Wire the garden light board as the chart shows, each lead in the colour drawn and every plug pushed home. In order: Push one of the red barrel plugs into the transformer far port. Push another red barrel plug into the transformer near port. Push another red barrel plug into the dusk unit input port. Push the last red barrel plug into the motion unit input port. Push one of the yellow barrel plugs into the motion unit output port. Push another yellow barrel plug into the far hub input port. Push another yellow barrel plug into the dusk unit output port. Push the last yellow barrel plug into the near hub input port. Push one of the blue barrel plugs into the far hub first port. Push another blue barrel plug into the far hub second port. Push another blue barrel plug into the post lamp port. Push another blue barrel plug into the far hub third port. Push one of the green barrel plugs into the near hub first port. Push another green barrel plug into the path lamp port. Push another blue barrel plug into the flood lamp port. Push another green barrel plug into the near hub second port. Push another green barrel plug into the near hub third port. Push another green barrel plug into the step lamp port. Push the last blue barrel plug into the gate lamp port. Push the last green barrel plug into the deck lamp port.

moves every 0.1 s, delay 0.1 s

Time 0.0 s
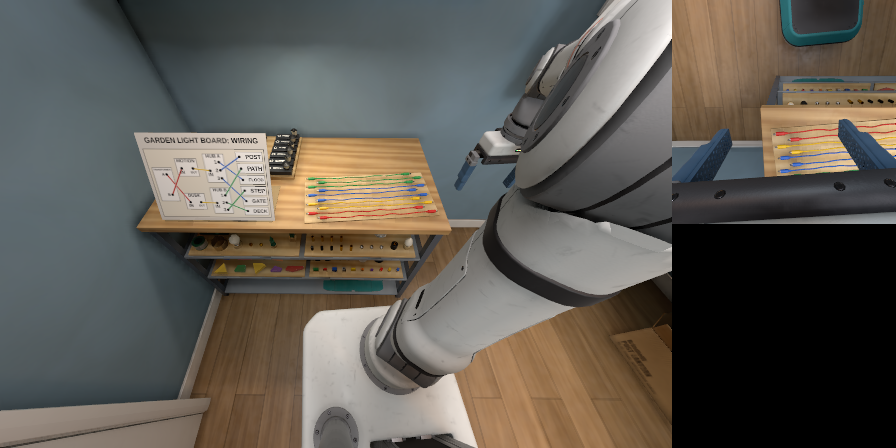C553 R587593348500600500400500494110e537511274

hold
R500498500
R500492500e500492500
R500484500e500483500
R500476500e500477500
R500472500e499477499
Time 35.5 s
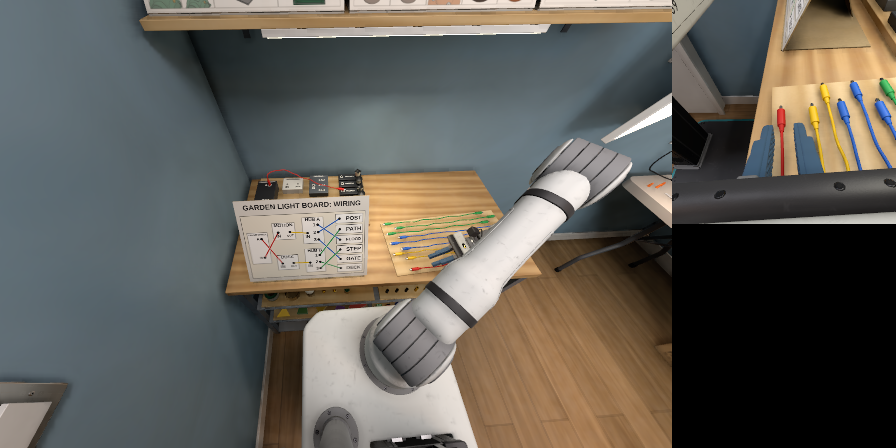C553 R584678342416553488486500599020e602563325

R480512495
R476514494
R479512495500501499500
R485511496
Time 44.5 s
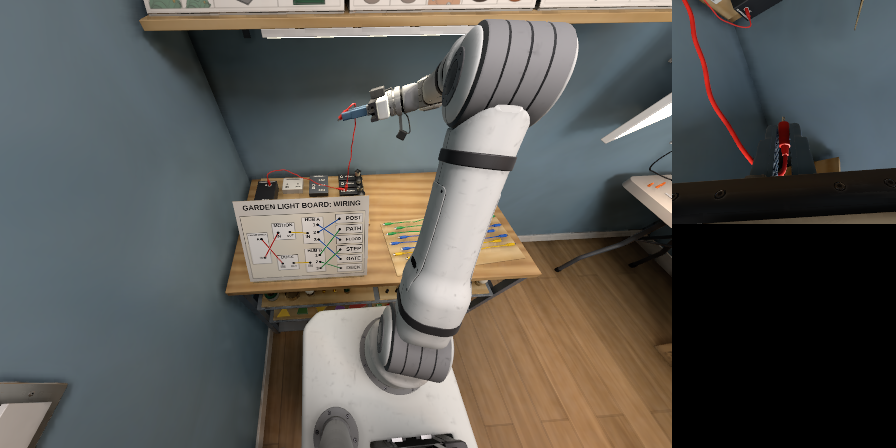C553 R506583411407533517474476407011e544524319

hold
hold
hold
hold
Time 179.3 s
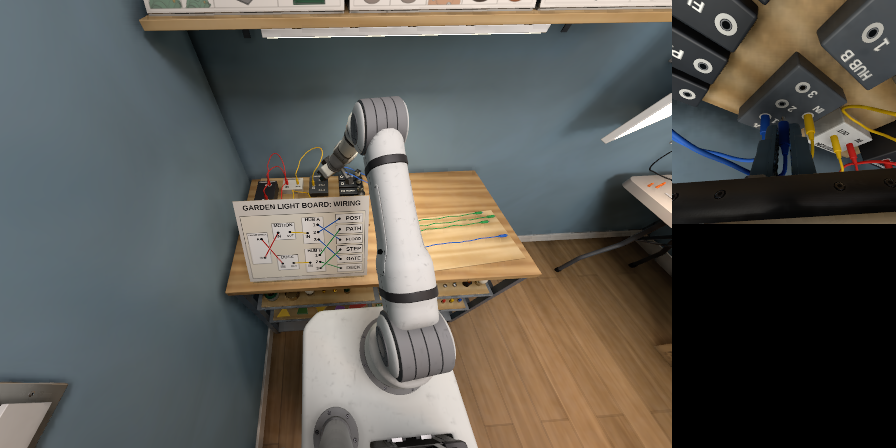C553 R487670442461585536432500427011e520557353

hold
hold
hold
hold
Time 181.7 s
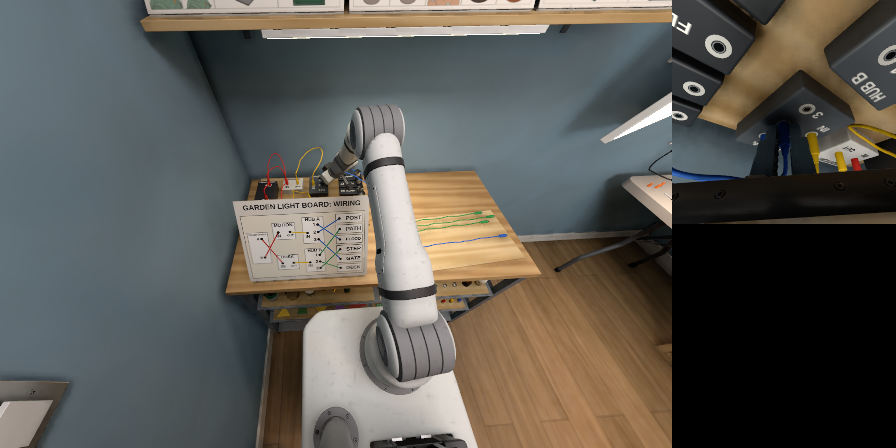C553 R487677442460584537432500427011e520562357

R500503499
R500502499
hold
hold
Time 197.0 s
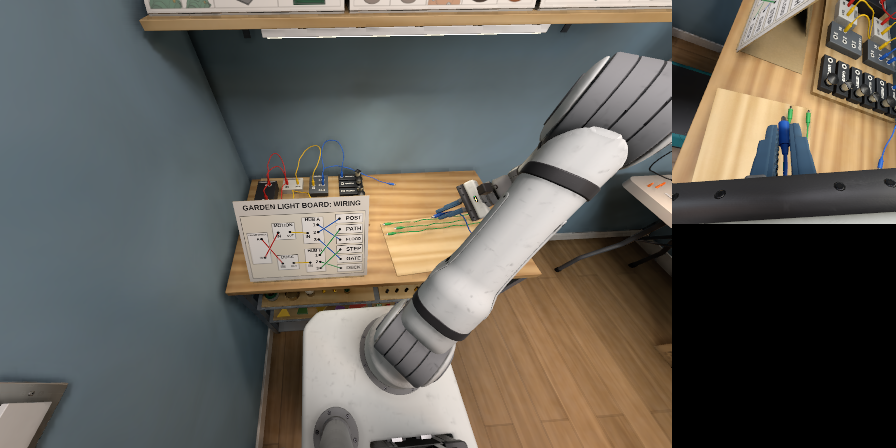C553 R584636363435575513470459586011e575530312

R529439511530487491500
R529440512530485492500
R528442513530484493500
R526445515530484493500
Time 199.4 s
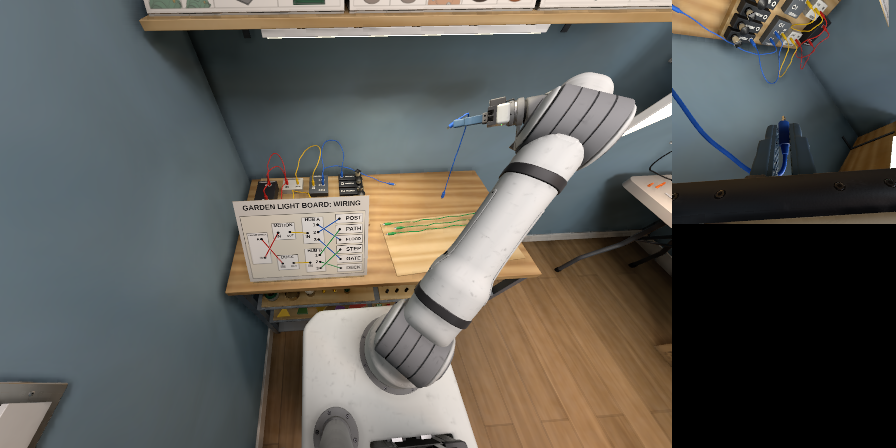C553 R591591414417542536446453430011e581542325

hold
hold
hold
hold
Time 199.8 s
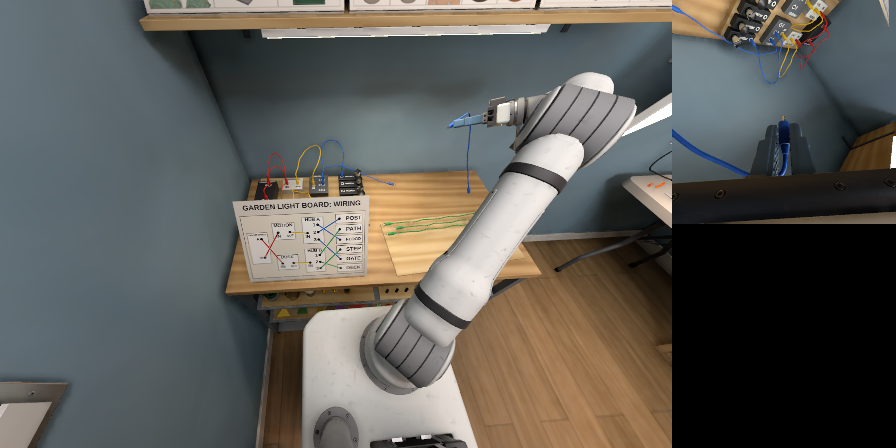C553 R591591414417542536446453430011e581542325

hold
hold
hold
hold
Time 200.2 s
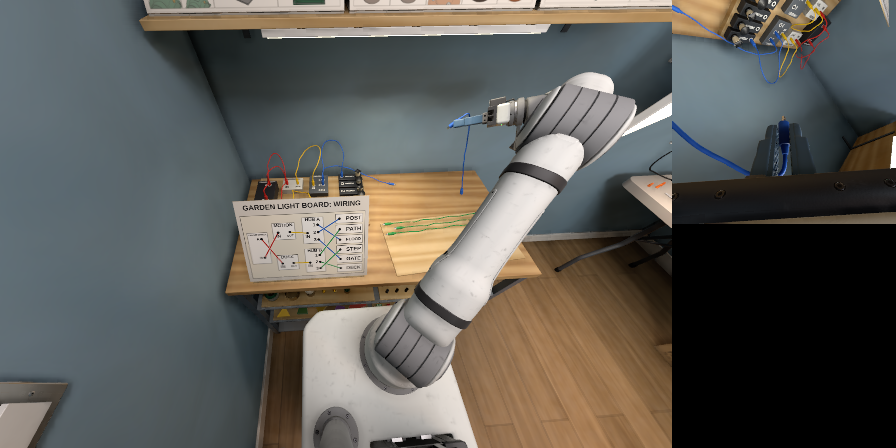C553 R591591414417542536446453430011e581542325

hold
hold
hold
hold
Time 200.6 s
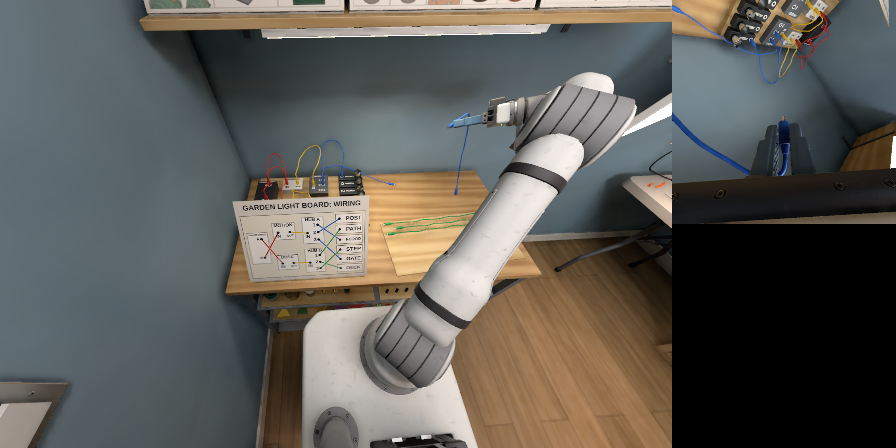C553 R591591414417542536446453430011e581542325

hold
hold
hold
hold
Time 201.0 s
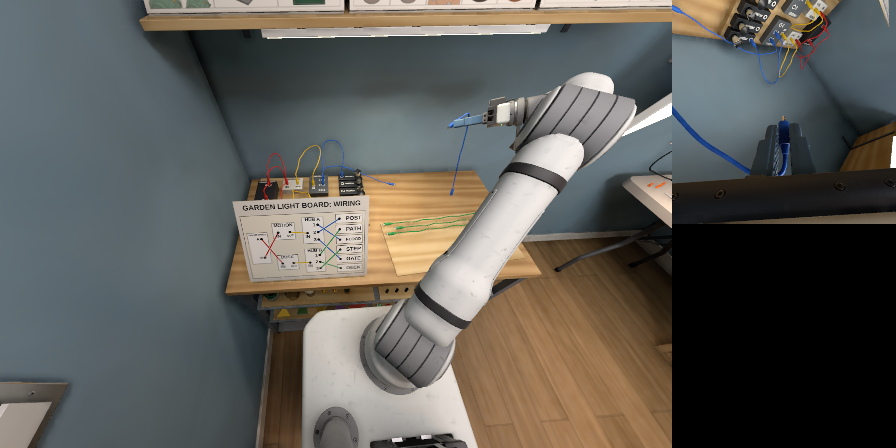C553 R591591414417542536446453430011e581542325

hold
hold
hold
hold
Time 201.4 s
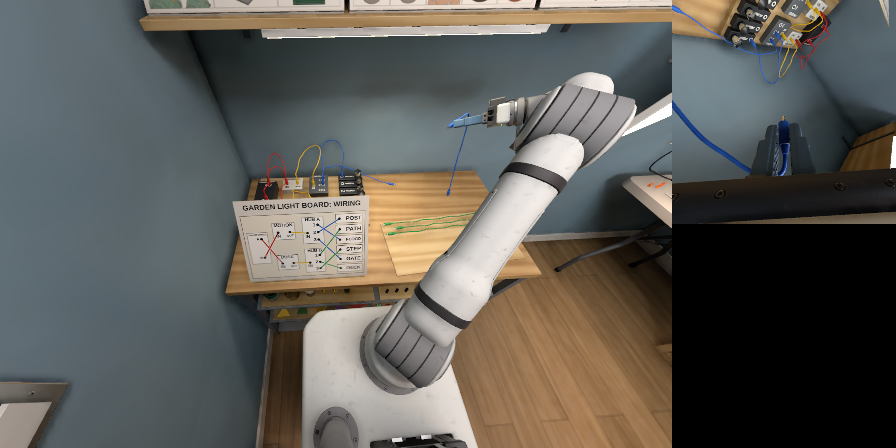C553 R591591414417542536446453430011e581542325

hold
hold
hold
hold
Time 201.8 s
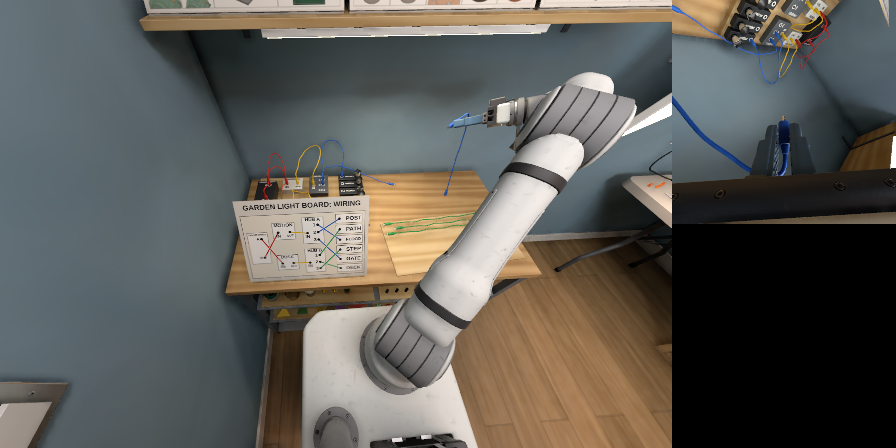C553 R591591414417542536446453430011e581542325

hold
hold
hold
hold
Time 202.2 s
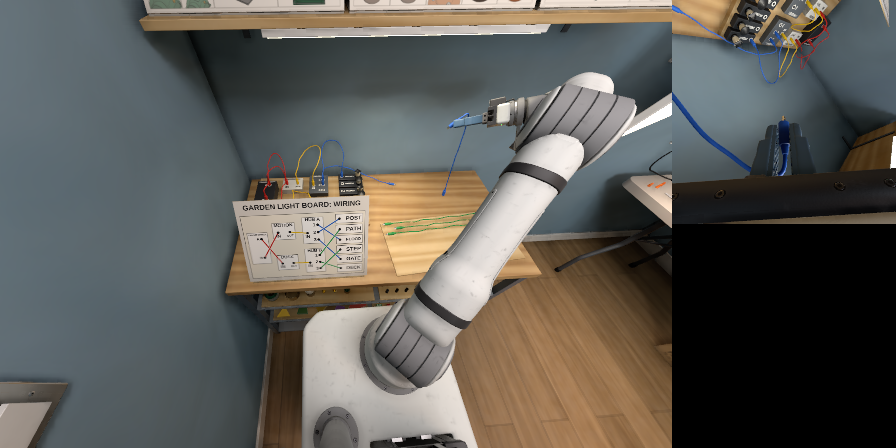C553 R591591414417542536446453430011e581542325

hold
hold
hold
hold
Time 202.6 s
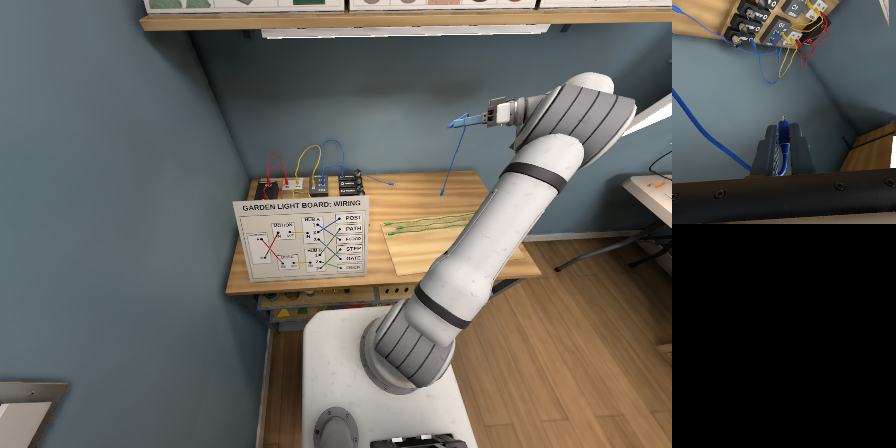C553 R591591414417542536446453430011e581542325

hold
hold
hold
hold
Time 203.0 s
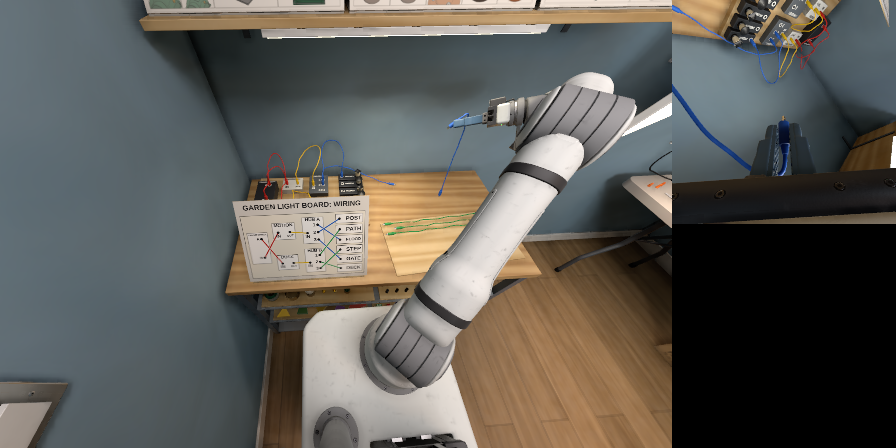C553 R591591414417542536446453430011e581542325

hold
hold
hold
hold
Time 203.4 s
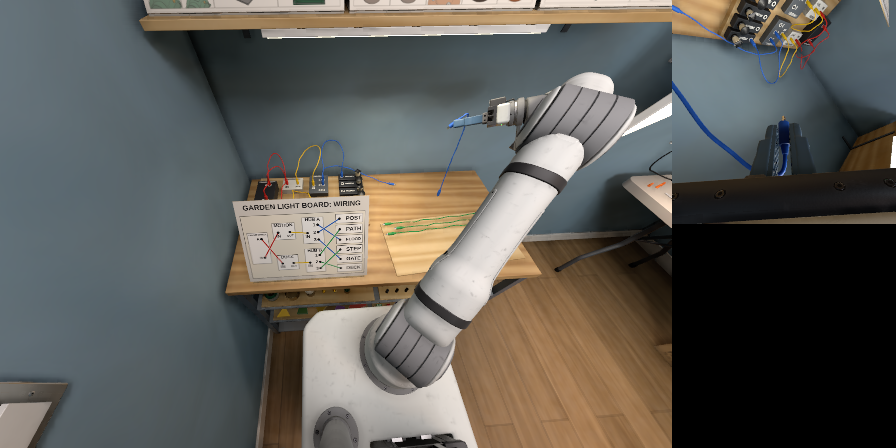C553 R591591414417542536446453430011e581542325

hold
hold
hold
hold
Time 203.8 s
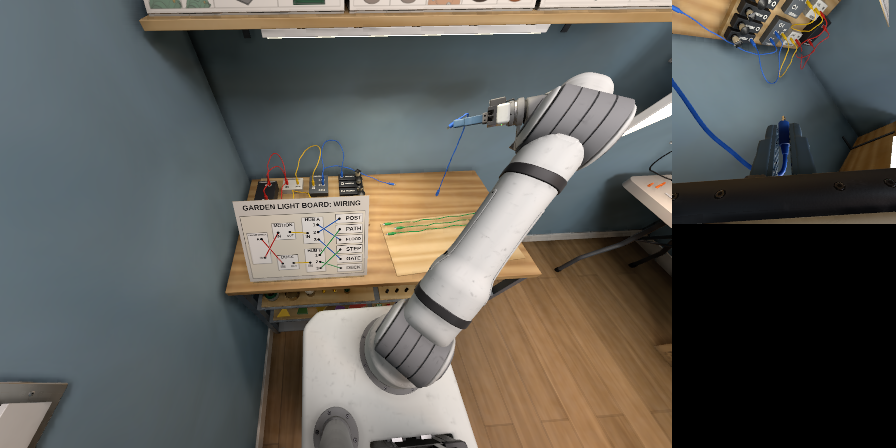C553 R591591414417542536446453430011e581542325

R500499500
hold
hold
hold
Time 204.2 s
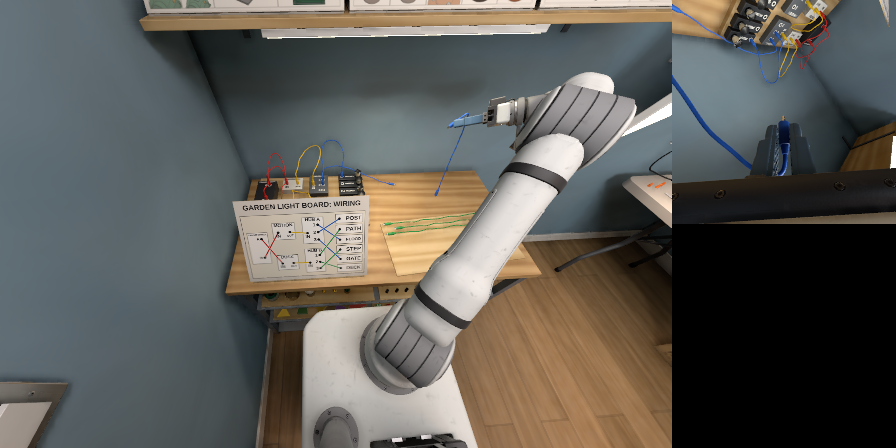C553 R592591414417542536446453430011e581542325

hold
hold
hold
hold
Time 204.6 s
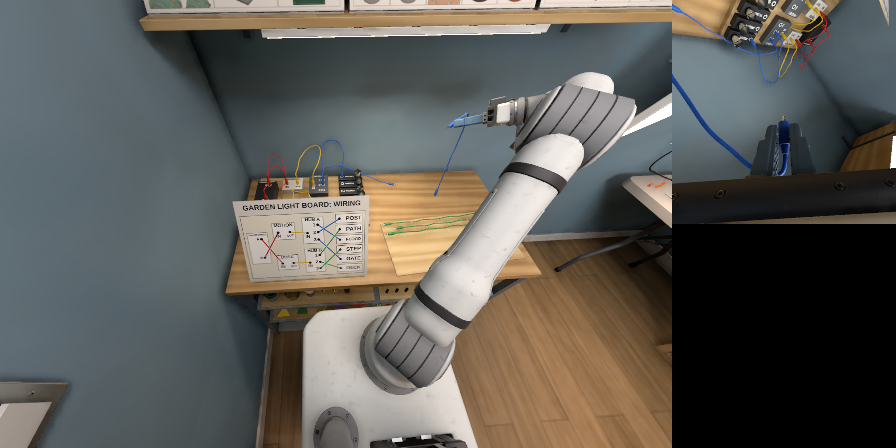C553 R591591414417542536446453430011e581542325

hold
hold
hold
hold
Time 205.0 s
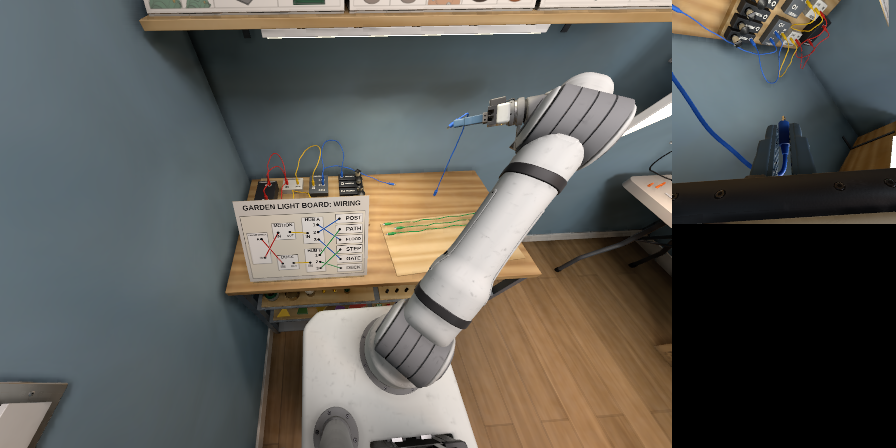C553 R591591414417542536446453430011e581542325

hold
hold
hold
hold
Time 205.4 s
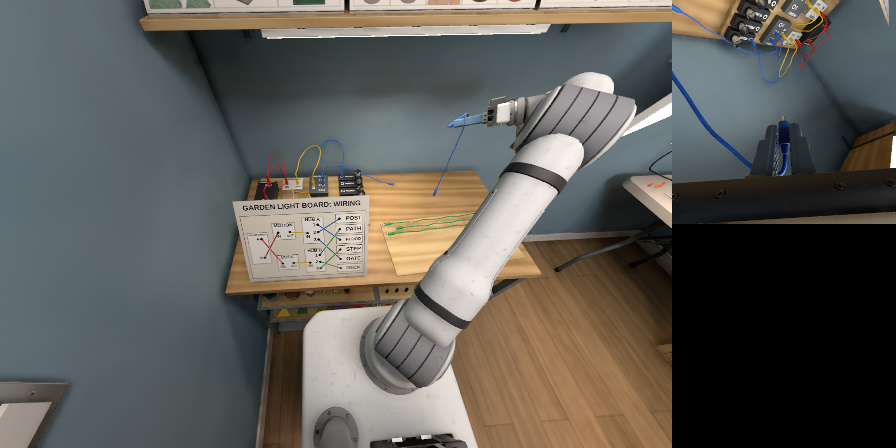C553 R591591414417542536446453430011e581542325

hold
hold
R490512500501499497500
R480524501502499494500
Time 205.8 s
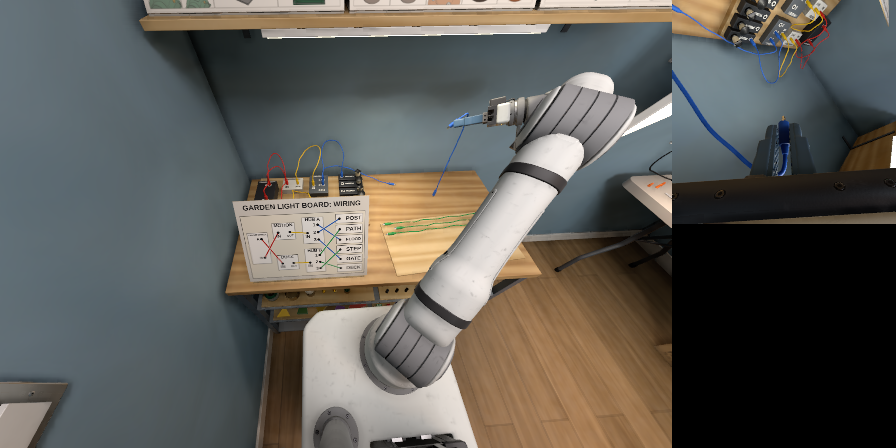C553 R591591414417542536446453430011e581542325

R469533503503499493500
R464536504502499492500
R459536504502499491500
R455534505502500491500
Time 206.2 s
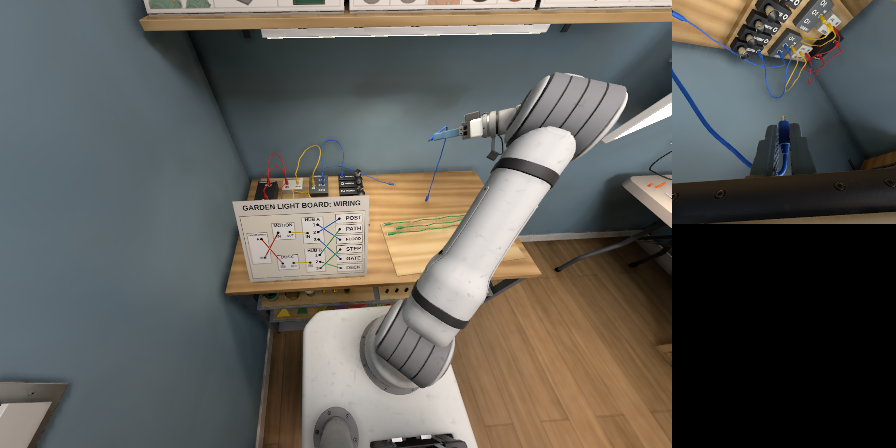C553 R579605415421549536443461428011e576539326

R449533506502500491500
R445535506501500491500
R442535507501499491500
R442535507502499491500
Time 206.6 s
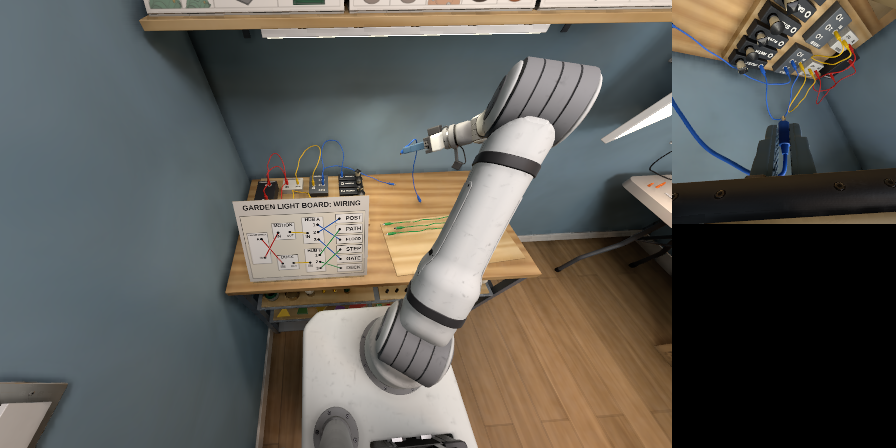C553 R555620418428559537439471427011e563534328

R443535507502499491500
R443535508501500490500
R443535509501500490500
R443535510501500490500
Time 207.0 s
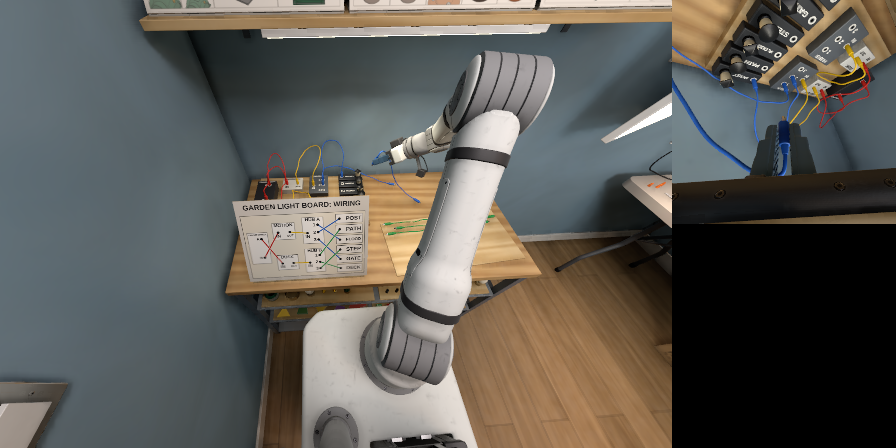C553 R535633421435566537436479426011e554534331

R443535510501500490500
R443535512500500490500
R444535512500500489500
R446535513500500489500
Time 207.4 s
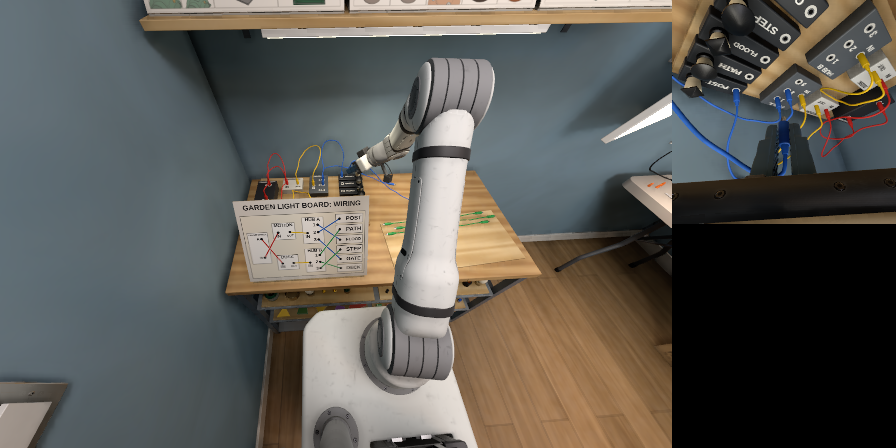C553 R512648426445575537434489425011e541538338

R452530512500500490500
R459527510499500492500
R469525508499500494500
R477525506499500494500
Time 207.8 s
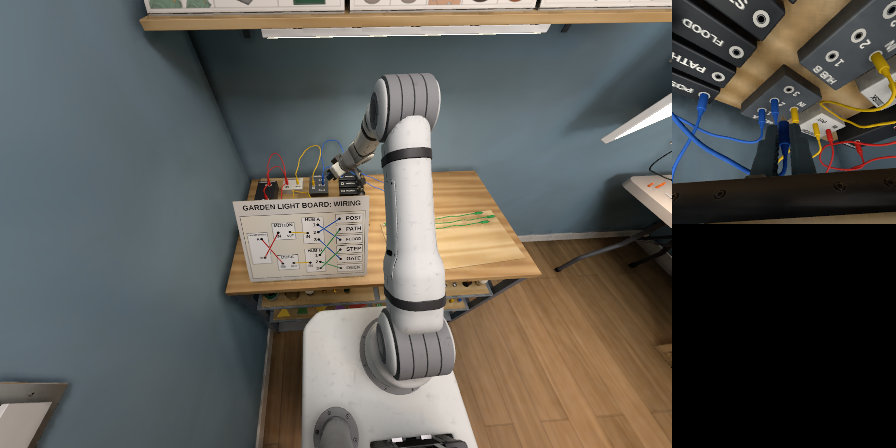C553 R492661431456582536434497425011e525546346

R484524505499500495500
R489520503500500496500
R494513501
hold
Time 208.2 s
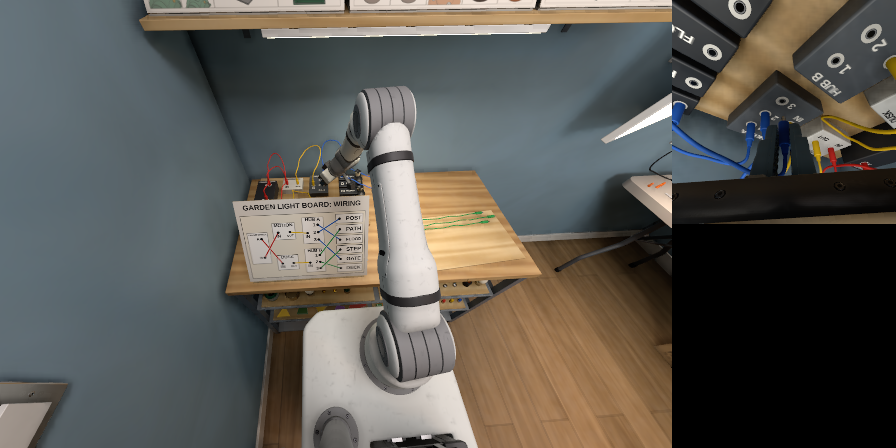C553 R488669433460585535434500425011e521551349

hold
R501499500
hold
hold
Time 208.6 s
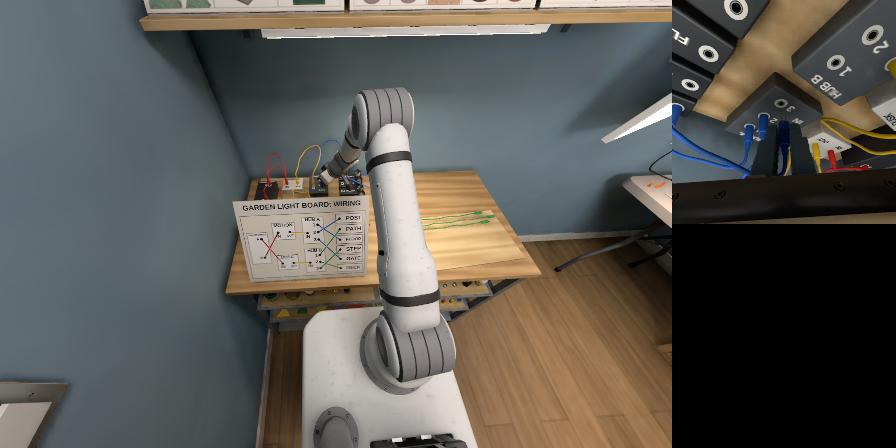C553 R487670433460585536434500425011e520552350

hold
hold
hold
hold
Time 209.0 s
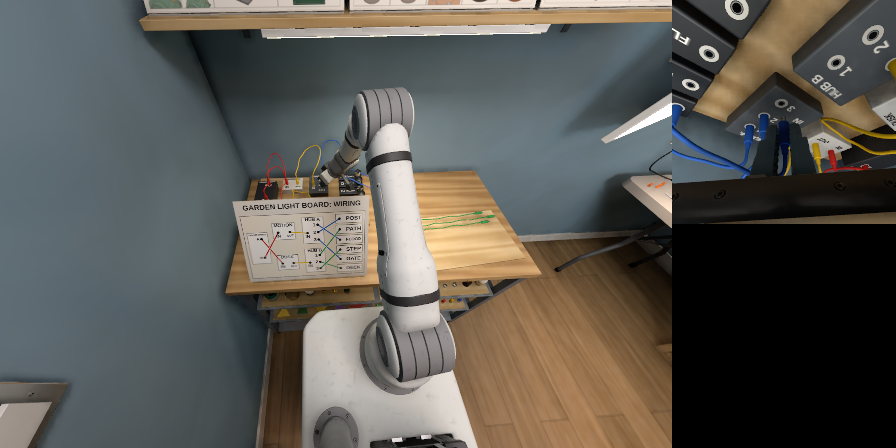C553 R487670433460585536434500425011e520552350

hold
hold
hold
hold
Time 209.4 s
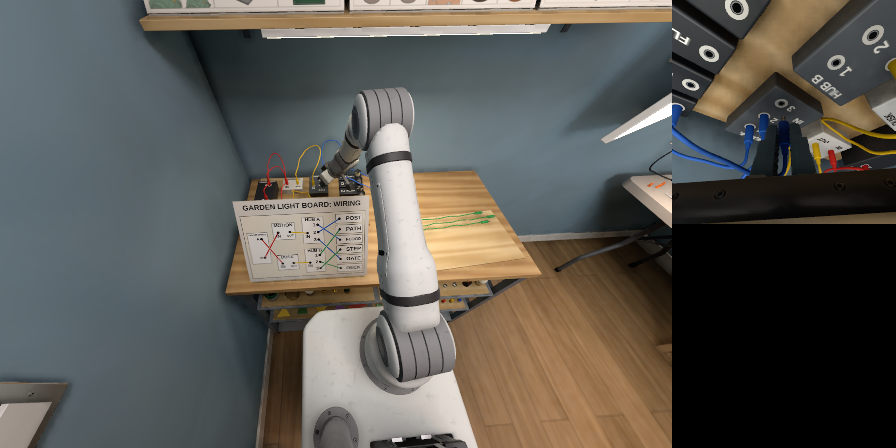C553 R487670433460585536434500425011e520552350

hold
hold
hold
R501504500
R501507500
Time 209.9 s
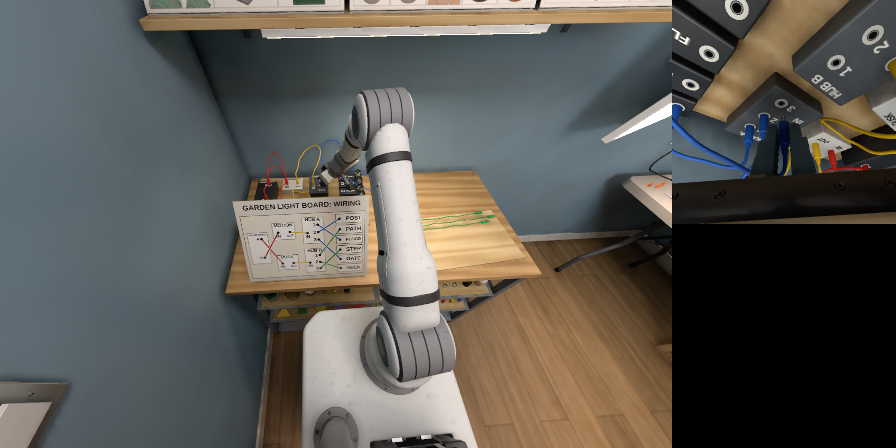C553 R487670433460585536434500425011e520552350

R501509500
R501508500
R501509500
R500509500
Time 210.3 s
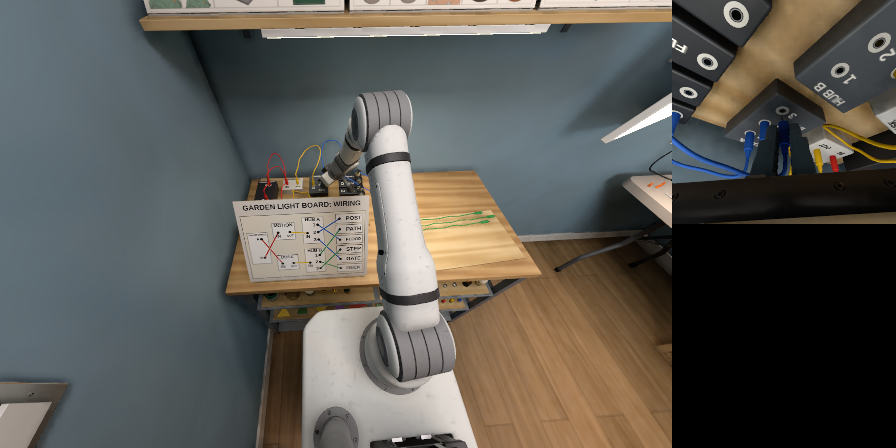C553 R488673433460585536434500425011e520554351

R500510500
R500511499
R500513499
R501515499
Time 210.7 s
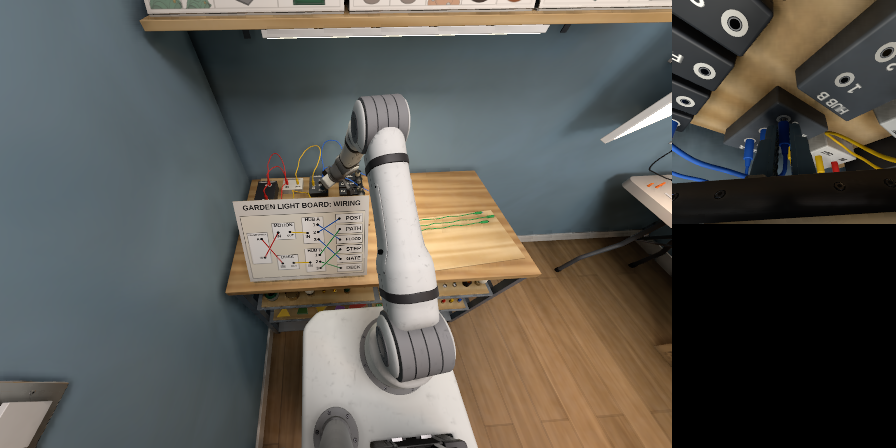C553 R488676433460584536434501425011e520556353

R500515500
R499510500
R500506500
R500503499
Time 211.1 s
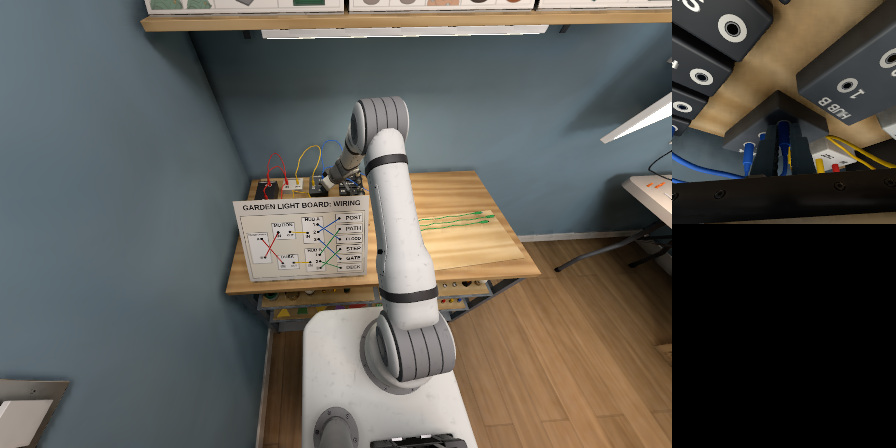C553 R488677434459584537434501425011e520557354

R500502499
hold
hold
R500501500499500500510
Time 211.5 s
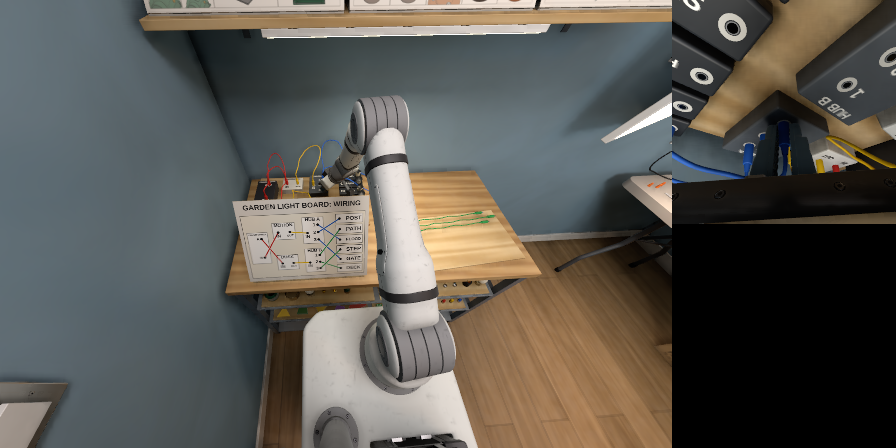C553 R488677433460584536434501425011e520557353

R501498499499500500508
R505487496
R511472491499502500500
R522457485493507502500
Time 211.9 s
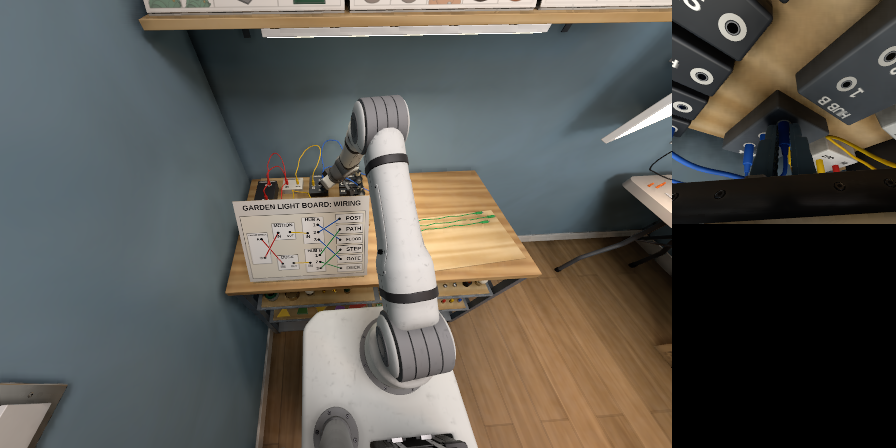C553 R489675432460585535434500425011e522553350

R531453481486513504500
R532463485480519505500
R531472487476522506500
R531480486475523507500
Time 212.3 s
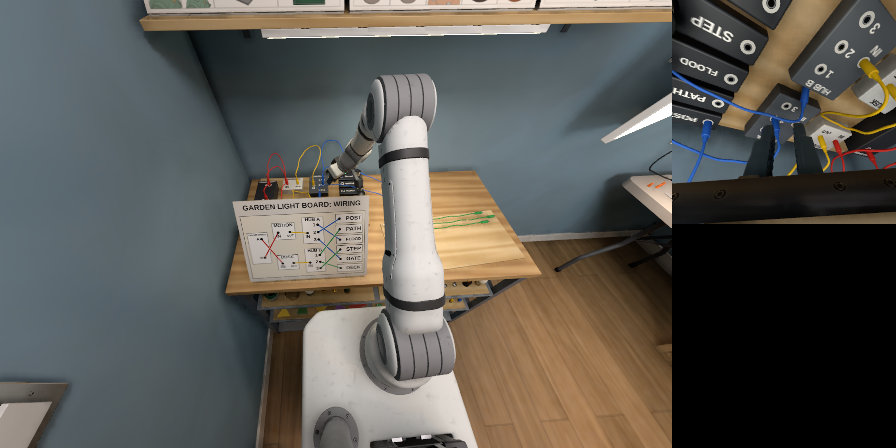C553 R498660427461588528423485438019e527544344

R531485485475523507500
R532489484475522507500
R532492482475522507500
R533496481475523507500
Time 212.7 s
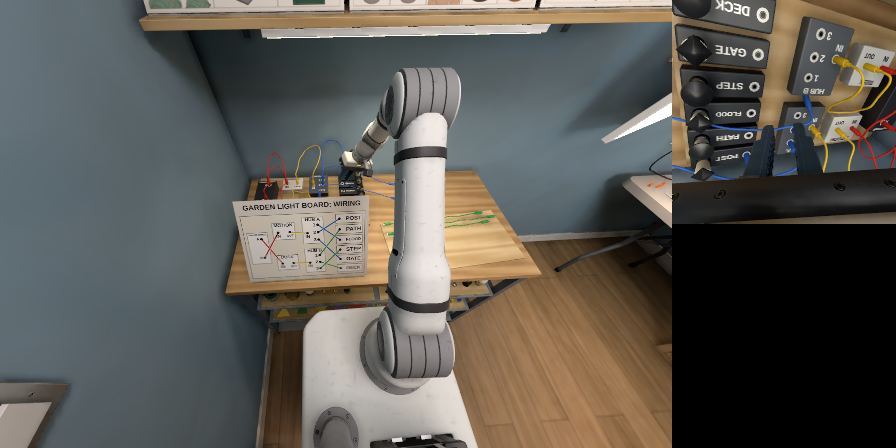C553 R510653421458590511411461474019e534542342

R533499480475523507500
R534501479475522507500
R534503478475522507500
R534504478475522507500
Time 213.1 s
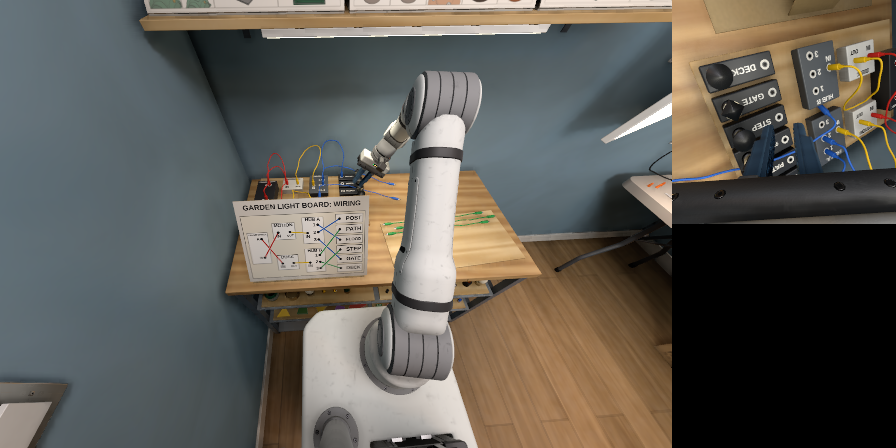C553 R523652413449586495415451518019e543544344

R534505478476523507500
R534507479476523507500
R535509479475522507500
R536513481475522507500
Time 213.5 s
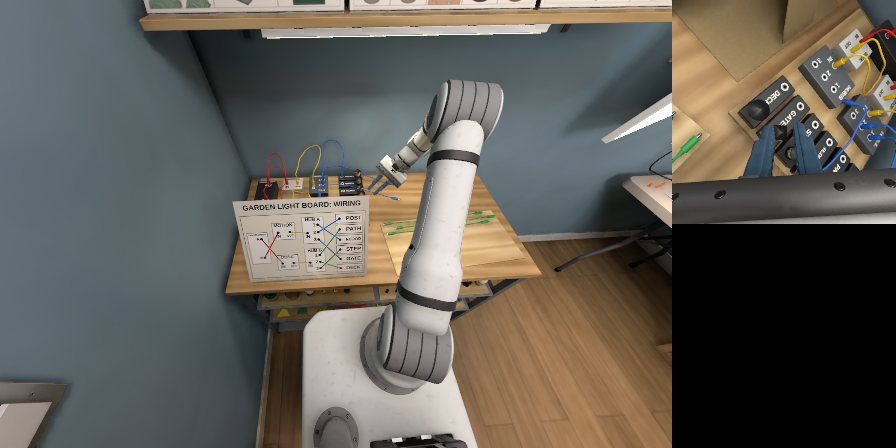C553 R537654404437577486433456559019e554548345

R537517483476522507500
R538525485476523507500
R538531487476522507500
R535538491479519506500
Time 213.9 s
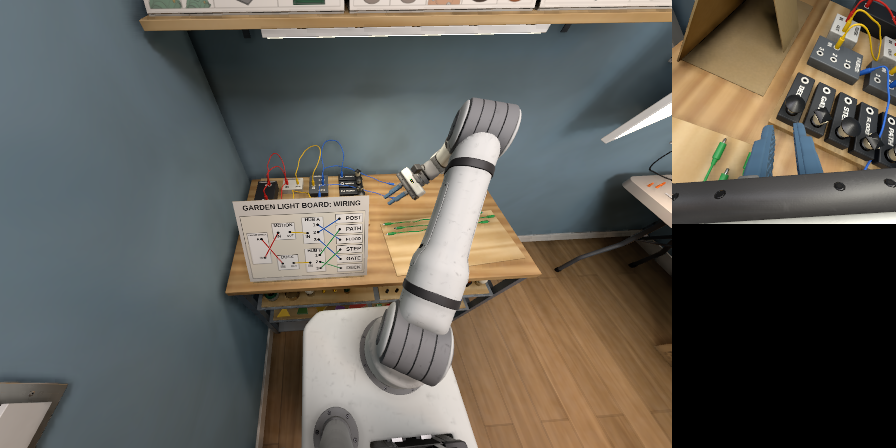C553 R552661397425564483460476588019e568557347

R531538495483516504500
R522532498488511503500
R515523500493507502500
R507513500497503501500
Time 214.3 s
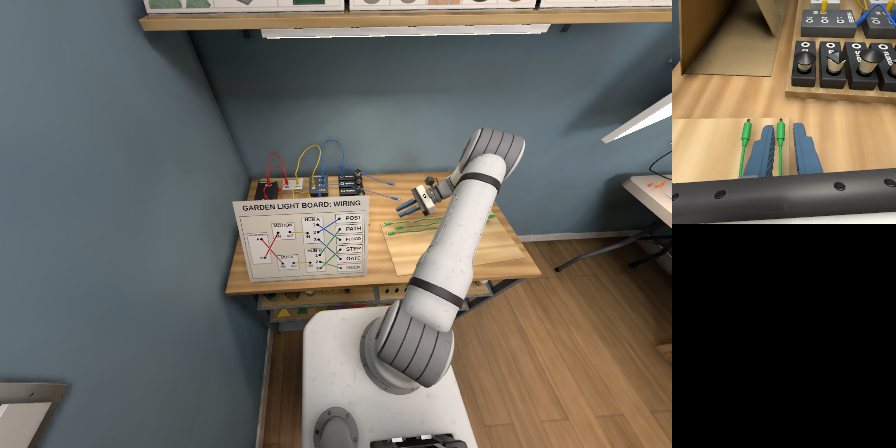C553 R564675394417554487483498598019e581573350

hold
hold
hold
hold
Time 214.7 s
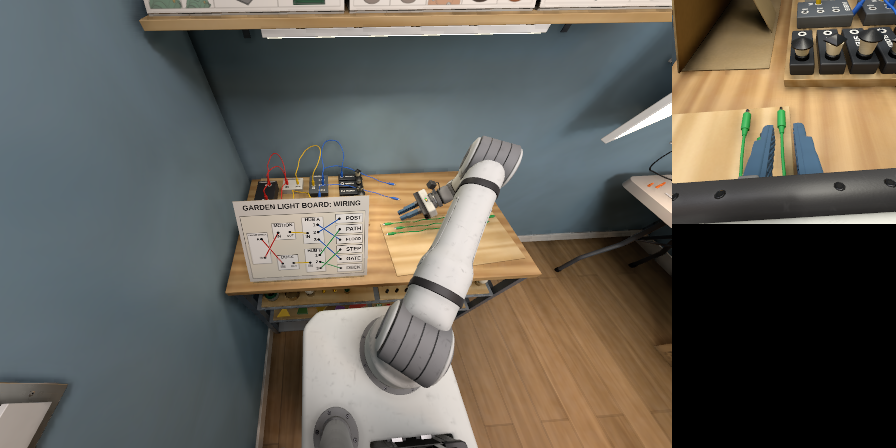C553 R566678394416553487485500599019e583577350

R492490502502495495497
R482479504504489490500
R470466506507483484500
R465460507509479481500
